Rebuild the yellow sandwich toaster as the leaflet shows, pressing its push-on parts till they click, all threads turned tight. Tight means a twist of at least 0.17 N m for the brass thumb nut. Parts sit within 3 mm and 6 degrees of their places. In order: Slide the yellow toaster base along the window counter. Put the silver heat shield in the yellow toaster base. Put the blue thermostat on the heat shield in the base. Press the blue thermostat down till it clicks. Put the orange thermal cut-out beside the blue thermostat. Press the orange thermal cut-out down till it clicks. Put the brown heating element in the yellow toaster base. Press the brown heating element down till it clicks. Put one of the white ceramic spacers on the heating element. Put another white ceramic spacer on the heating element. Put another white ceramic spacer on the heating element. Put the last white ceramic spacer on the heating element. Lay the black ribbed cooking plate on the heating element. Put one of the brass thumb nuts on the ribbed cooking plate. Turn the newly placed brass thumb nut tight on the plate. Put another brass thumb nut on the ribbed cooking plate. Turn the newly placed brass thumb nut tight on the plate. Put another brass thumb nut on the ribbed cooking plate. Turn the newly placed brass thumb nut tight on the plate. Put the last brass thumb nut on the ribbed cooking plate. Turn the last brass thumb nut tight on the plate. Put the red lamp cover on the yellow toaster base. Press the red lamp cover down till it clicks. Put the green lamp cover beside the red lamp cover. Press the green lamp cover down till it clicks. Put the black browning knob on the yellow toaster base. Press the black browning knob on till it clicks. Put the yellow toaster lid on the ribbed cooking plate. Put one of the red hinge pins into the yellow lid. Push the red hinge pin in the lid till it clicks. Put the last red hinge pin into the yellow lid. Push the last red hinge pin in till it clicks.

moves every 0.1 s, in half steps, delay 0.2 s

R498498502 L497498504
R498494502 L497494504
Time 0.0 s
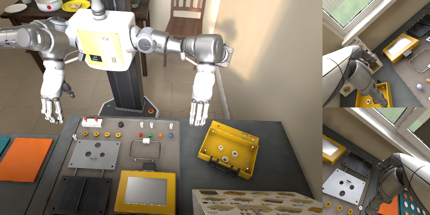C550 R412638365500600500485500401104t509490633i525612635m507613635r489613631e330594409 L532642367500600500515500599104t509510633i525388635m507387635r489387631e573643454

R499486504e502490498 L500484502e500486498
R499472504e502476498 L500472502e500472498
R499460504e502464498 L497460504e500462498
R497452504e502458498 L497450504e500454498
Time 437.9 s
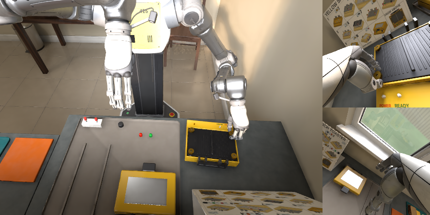C550 R477598350500600500497500400104t509490633i525612635m507613635r489613631e391553383 L582692374501600500497500600019t516467634i526431635m507432635r489456567e600662482

L498496502499608504500t500496499e576392453
L498496502499608504500t500496499r500499498e551418431
L498496502500610502500t500495499i499501499
L498496502500610502500e509474400
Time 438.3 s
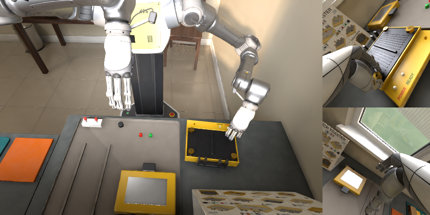C550 R477598350500600500497500400104t509490633i525612635m507613635r489613631e391553383 L582693373501600500570499572018t516467634i526433635m507433635r489455564e617639473

L498494502502608502500
L496494501502610502500
L496494501502602500500t500497499i500501500m500501499
L496492501502564500500t500499500m500501500
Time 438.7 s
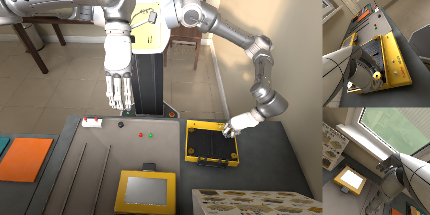C550 R477599350500600500497500400104t509490633i525612635m507613635r489613631e391553383 L582693373500600499600500509018t516468634i525433635m507433635r489455563e618635458

L498490502502518500500t500499500i500499500m500499500
L497486504500460500500t500500499
L499484504500414498500t500500499i500498500m500498500
L499488504500394498500i500498500m500498500
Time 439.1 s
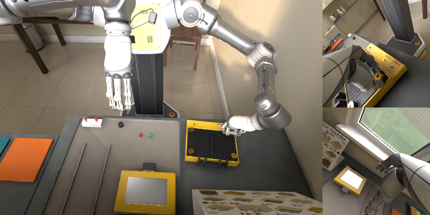C550 R477599349500600500497500400104t509490633i525612635m507613635r489613631e391553383 L582692373499600500593501462020t515469634i525433635m507434635r489455563e616634446

L499494504500390500500t500501500i500498500m500497500e509504600
L500498502498388500500i500498500m500496500r500501503
L498498500498390500500r500501505e490526592
L498496502496390499500i500498500r500501506e472556581
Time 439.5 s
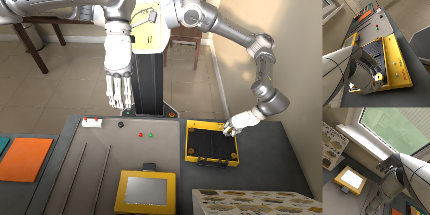C550 R477598350500600500497500400104t509490633i525612635m507613635r489613631e391553383 L582690374500600501595500531022t515469633i525431635m507431635r489455563e619633464

L498496502496390499500r500501505
L496498501496390499500e425616539
L496498501496390499500
L498496502498388498500
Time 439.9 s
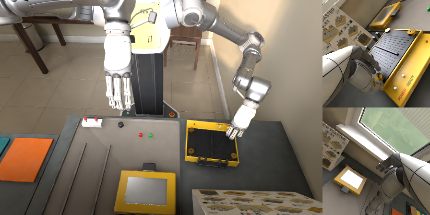C550 R477598350500600500497500400104t509490633i525612635m507613635r489613631e391553383 L582690374500600501534499594026t515470634i525428635m507428635r489456570e610650482

L498496500498388498500
L498502500498388498500
L496506501500396498500i500500501m500502500
L496508501501436496500t501496501i500503501m500505500
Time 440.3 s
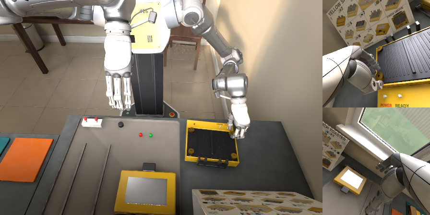C550 R477598350500600500497500400104t509490633i525612635m507613635r489613631e391553383 L582690374499600500455500589026t515471634i525428635m507428635r489457571e589672475

L496508501i500504500
L500504502500496498500i500506500m500505500
Lt501495500i500506500m499500500
L498498502t500497499i500501499m500501499
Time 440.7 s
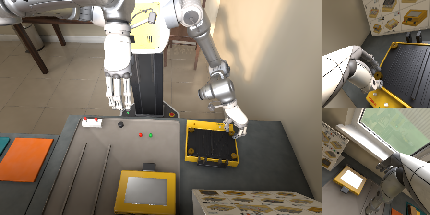C550 R477599350500600500497500400104t509490633i525612635m507613635r489613631e391553383 L582692374501600500425501566020t516467635i525431636m507431636r489457571e581678469

Lt501493498i500501499m500503499r500500498
Lt501494498r500500497
Lt500496499m500503499r500500497
Lt500496499r500500497
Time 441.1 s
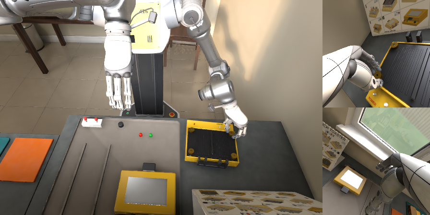C550 R477598350500600500497500400104t509490633i525612635m507613635r489613631e391553383 L582692374500600500425501566019t516467634i526432635m507431635r489456571e581678469

Lt500496499r500499498e475514492
Lt500496499r500499498e449528488
Le437532486
Lt500495499i499502499e446526486
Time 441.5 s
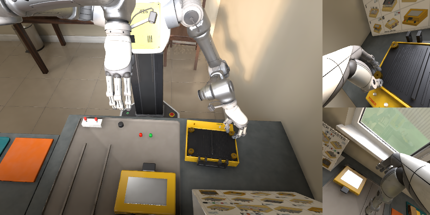C550 R477598350500600500497500400104t509490633i525612635m507613635r489613631e391553383 L582692374500600500425500566019t516467634i526432635m507432635r489456566e576681468

Lt500494498r500500499
hold
Lt500494499r500499498
Lt500494499
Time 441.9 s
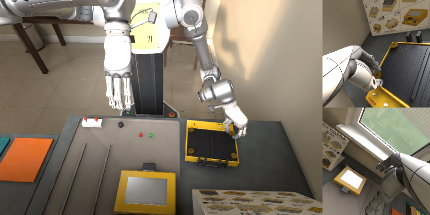C550 R477598350500600500497500400104t509490633i525612635m507613635r489613631e391553383 L582692374500600500425500566019t516466634i525432635m507432635r489455565e569684467

hold
L498498502500510500500
L498498502500548500500
L500498502500586500500
L500498502500604500500
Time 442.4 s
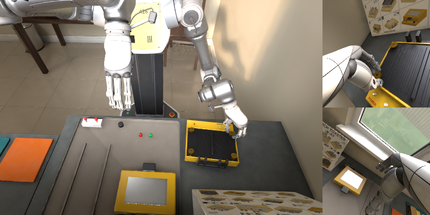C550 R477598350500600500497500400104t509490633i525612635m507613635r489613631e391553383 L582692373500600500430500571018t516466634i525432635m507432635r489455563e573683471

L500498502500610502500
L498498502498610502500
L498498502498610502500
L498498502499610504500e598392482
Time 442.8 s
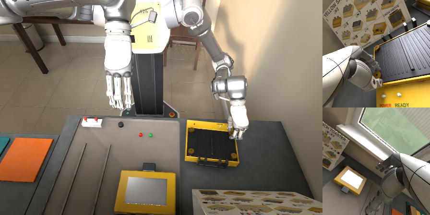C550 R477598350500600500497500400104t509490633i525612635m507613635r489613631e391553383 L582692374501600501499499600018t516466634i525432635m507432635r489455563e596666482

L498498502499610504500
L498496500499608504500e555424431
L498498500500608502500
L498498500500610502500
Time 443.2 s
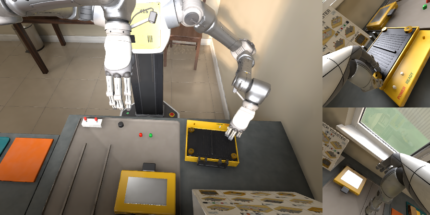C550 R477598350500600500497500400104t509490633i525612635m507613635r489613631e391553383 L582693374501600500564499577019t516467634i525432635m507432635r489455563e611649477

L498496502502610502500e502478391
L496496499502610502500t500494498
L496496499502600502500t500496499i500501500
L496494501502562500500t500498500i500501500m500501500
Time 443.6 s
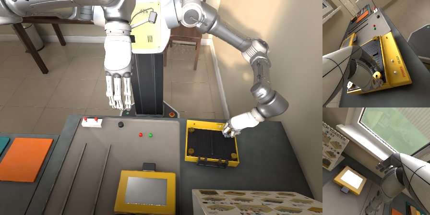C550 R477598350500600500497500400104t509490633i525612635m507613635r489613631e391553383 L582692374500600499600500507018t516467634i525432635m507432635r489455563e615640458

L495490503502512500500t500500501i500499500m500499500
L497486504500456500500t500500499m500498500
L497484504500412500500t500500499i500498500
L499488504500392500500t500500499i500498500m500498500
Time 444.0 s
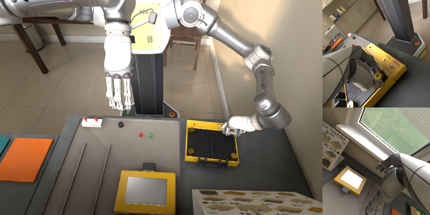C550 R477599349500600500497500400104t509490633i525612635m507613635r489613631e391553383 L582692373499600500593501463020t515469635i525432635m507433635r489455563e614638446

L499494504500390500500t500501500i500497500m500497500e501518599
L500498502498390500500t500502500i500498500m500497500r500500501
L498498502498390500500r500501504e476542589
L498498502498392500500r500501505e458564575
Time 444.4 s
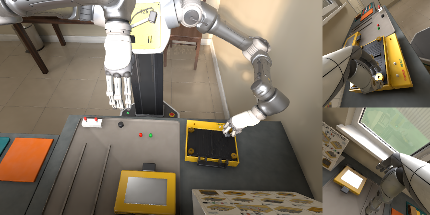C550 R477598350500600500497500400104t509490633i525612635m507613635r489613631e390553383 L582690373500600501594500533023t515470634i525430635m507430635r489455563e616639465

L498498502498390500500r500501505
L498498502498390498500i500499500r500501504e421604530
L498498502498390498500
L496498501498390498500
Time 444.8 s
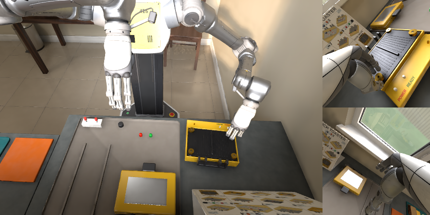C550 R477598350500600500497500400104t509490633i525612635m507613635r489613631e391553383 L582690373499600501532500595027t515471634i525429635m507428635r489456569e604657482

L496498501498390498500
L498504502500390498500
L496508501501400496500t500498500m500502500
L496508501501440496500t501495500i500503500m500504500
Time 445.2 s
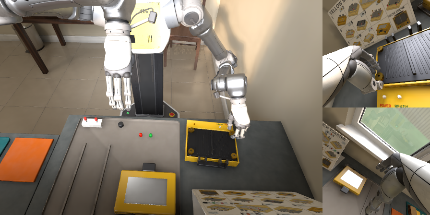C550 R477598350500600500497500400104t509490633i525612635m507613635r489613631e391553383 L582690374499600499453500588027t515471634i525428635m507428635r489456571e583677474

L496508501t501495500m500504500
Lt501495500i500503500m500505500
Lt500499500i500503500m500499500
L498498502502498500500i500499501m500501500
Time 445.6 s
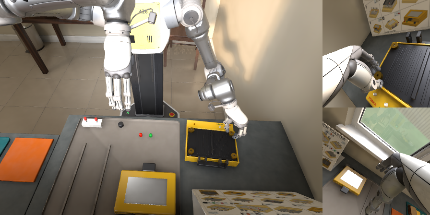C550 R477599350500600500497500400104t509490633i525612635m507613635r489613631e391553383 L582692374500600499425501566020t516467634i525430635m507431635r489456571e575681469

L498500500502508500500t500495499i500501500m500503499r500500499
L498500500500548500500r500500497
L500498502498588500500
L501498504498606500500r500500497
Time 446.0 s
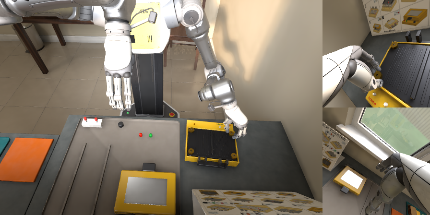C550 R477598350500600500497500400104t509490633i525612635m507613635r489613631e391553383 L582692373500600500426500567020t516467634i525430636m507431636r489456571e576681469

L499498504500610502500t500494499i500501500m500503499r500499497
L498498502500610502500i500502499
L498498502498610502500t500495499i500503499m500504499r500499498
L498498502497610504500t500495498r500499498e594378478
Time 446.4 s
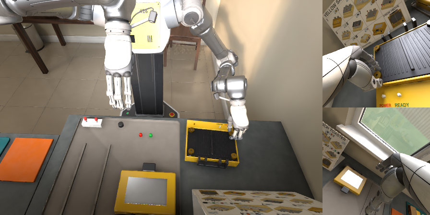C550 R477598350500600500497500400104t509490633i525612635m507613635r489613631e391553383 L582693374501600501489499599018t516466634i525431635m507432635r489456567e596666481

L498498502499608504500t500494498i500501500e573394448
L498498500499608504500e548422426
L498498502499610504500
L498498502500610502500
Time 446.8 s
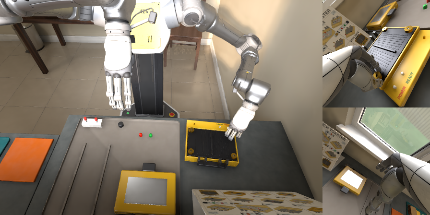C550 R477598350500600500497500400104t509490633i525612635m507613635r489613631e391554383 L582693374501600500564499577018t516466634i526432635m507433635r489455564e615642477

L498498502500610502500
L496498501502610502500
L496496501502600500500t500496499m500502499
L496494501502562500500t500499500m500501500
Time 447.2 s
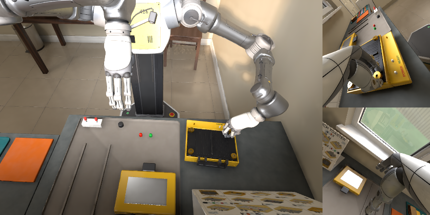C550 R477598350500600500497500400104t509490633i525612635m507613635r489613631e391553383 L582693373500600499600500507018t516466634i526432635m507433636r489455564e618634458

L496490501502512500500t500501500i500499500m500499500
L497484504500454500500
L499484506500412500500i500499500m500498500e517498577
L499490506500394500500t500500499i500498500m500498500e514502595
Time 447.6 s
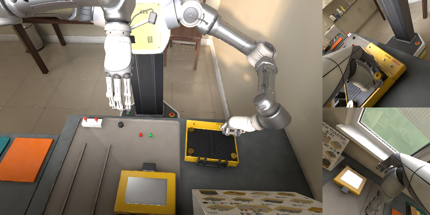C550 R477599349500600500497500400104t509490633i525612635m507613635r489613631e391553383 L582692373499600500593501463020t516468634i526431635m507433636r489455564e616634446

L500494502500390500500t500502500i500497500m500497500e509504599
L500498500498390500500i500498500m500497500r500501502
L498498502498390500500r500501505e488526589
L495496503498390500500t500501500r500501505e470560580
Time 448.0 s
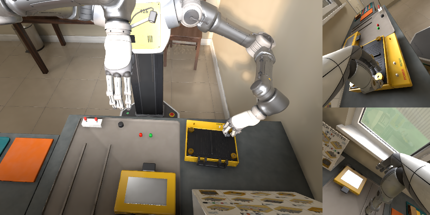C550 R477598350500600500497500400104t509490633i525612635m507613635r489613631e391553383 L582690374500600501594500533023t515468634i526429635m507430636r489455564e619633464

L496496501496390499500r500501504
L498498502496390499500r500501503e424618537
L498498502496390497500
L498498502498390498500
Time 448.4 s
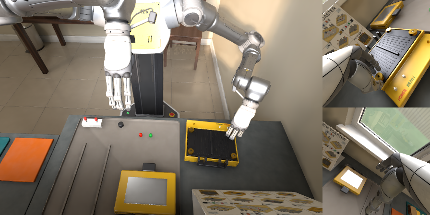C550 R477598350500600500497500400104t509490633i525612635m507613635r489613631e391553383 L582690374500600501541499591026t515470634i526428635m507428636r489456569e614643481

L496498499498388498500
L496502499500388498500
L496506501500400498500t500498500i500501500m500503499
L496508501501442496500t501495500i500504500m500506499
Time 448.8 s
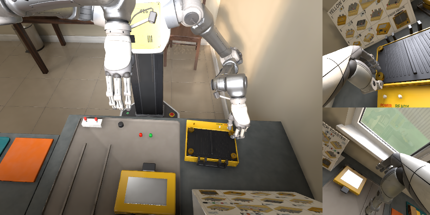C550 R477598350500600500497500400104t509490633i525612635m507613635r489613631e391553383 L582690374499600500462500593026t515470634i526428635m507428636r489457571e594668479

L498508502501480496500m500505500
Lt501496500i500504500m500504500
Lt500501500i500504500m500499500
L498500502t500497499i500501500m500501499
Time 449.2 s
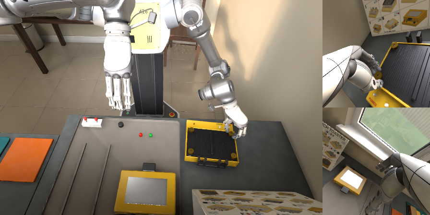C550 R477599349500600500497500400104t509490633i525612635m507613635r489613631e391553383 L582692374500600500425501566020t515468634i526431635m507432635r489457571e581678469

Lt501493498i499502499m500503499r500499498
Lt501494498i499501499r500500497
Lt500495499r500500497
Lt500496499r500500497
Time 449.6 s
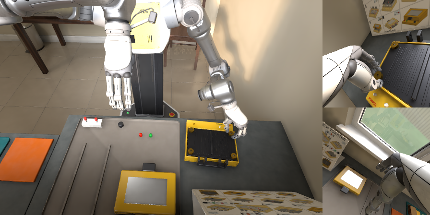C550 R477598350500600500497500400104t509490633i525612635m507613635r489613631e391553383 L582692374501600500425501566019t516468634i526432635m507433635r489456571e581678469

Le471516492
Lt500496499r500499498e445530488
Le435532486
Lt500495499i500502500r500499499e448524486
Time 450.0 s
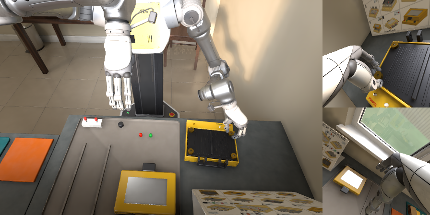C550 R477598350500600500497500400104t509490633i525612635m507613635r489613631e391553383 L582692374500600500425500566019t516467634i526432635m507433635r489456567e576681469

Lt500494499r500500499
Lt500494499r500500498
Lt500495499
Lt500495499
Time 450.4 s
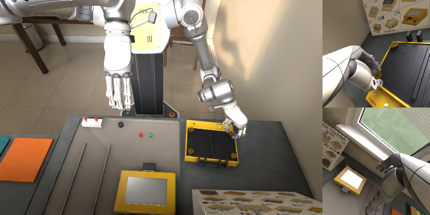C550 R477598350500600500497500400104t509490633i525612635m507613635r489613631e391553383 L582692374501600500425500566019t516467634i526432635m507433635r489455565e569684468

Lt500495499
L498498502500512500500t500495499r500500501
L498498502500552500500
L500498502500590500500
L500498502500606502500t500495499
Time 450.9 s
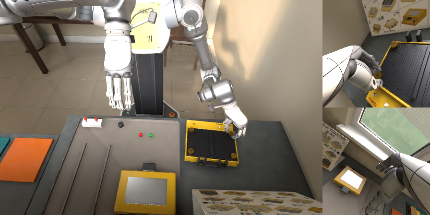C550 R477598350500600500497500400104t509490633i525612635m507613635r489613631e391553383 L582692374501600500427501568019t516467634i526432635m507433635r489455564e570684468

L500498502500608502500t500495499r500500499
L498498502498610502500t500495499i499503499
L498498502498610502500t500495499
L498498502499610504500t500495499e596392478
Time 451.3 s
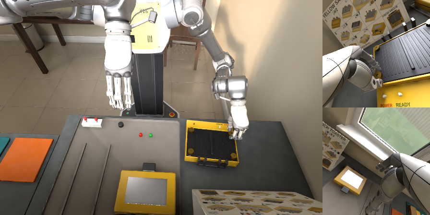C550 R477598350500600500497500400104t509490633i525612635m507613635r489613631e391553383 L582693374501600501490499600018t516467634i526432636m507433635r489455565e591671480

L498498502499610504500
L498498502500610502500e553424429
L500498502500608502500
L498498502502610502500
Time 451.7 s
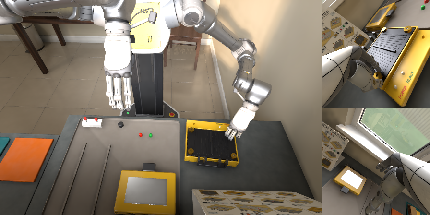C550 R477598350500600500497500400104t509490633i525612635m507613635r489613631e391553383 L582693373501600500573499569018t516467634i525432635m507433635r489455564e614645473

L498498502502610502500e500480391
L498498502502610502500t500495499
L498496502502596502500t500497499i500502499
L498494502502558500500t500499500i500501500m500501500
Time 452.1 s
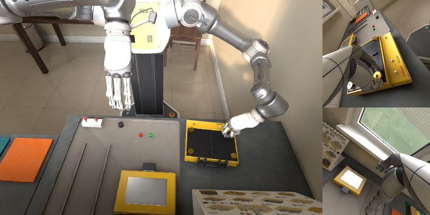C550 R477598350500600500497500400104t509490633i525612635m507613635r489613631e391553383 L582693373500600499600500505018t516467634i525432635m507433635r489455564e615639457

L497490504500508500500t500501500i500499500m500499500
L499484504500450500500
L499484504500408500500t500501500i500499500m500498500
L499490504500392500500i500498500
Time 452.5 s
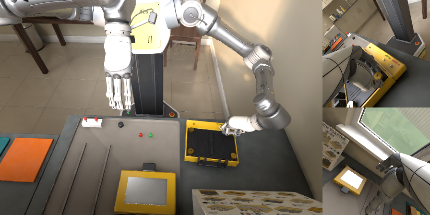C550 R477599349500600500497500400104t509490633i525612635m507613635r489613631e391553383 L582692373499600500593501464019t515468635i525432635m507433635r489455564e614638446

L499494504500390500500t500503500i500497500m500497500e501518599
L500498502498390500500m500496500r500501503
L498498502498390500500t500502500m500497500r500501504e477544587
L498498502498390500500r500501505
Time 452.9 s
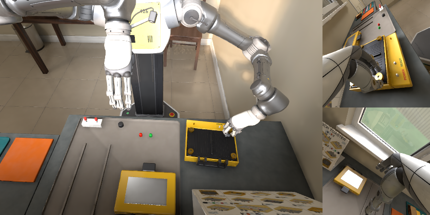C550 R477598350500600500497500400104t509490633i525612635m507613635r489613631e391553383 L582690374500600501594500535023t515469635i525430635m507431635r489455564e617639465

L498498502498390500500r500500504e436590551
L496498501498392500500r500500503
L496498501498390498500r500500502e401614499
L496498501498390498500
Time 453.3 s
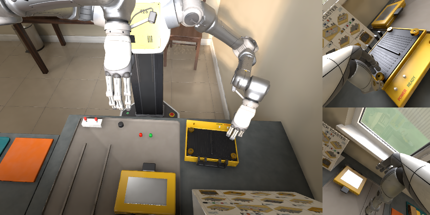C550 R477598350500600500497500400104t509490633i525612635m507613635r489613631e391553383 L582690374500600501539499592027t515471634i525428635m507428635r490457569e609652481

L496498499498390498500
L498504500501390496500
L498508502501402496500t501496500i500502500m500503500
L496508501500444498500t501494500i500504500m500505500
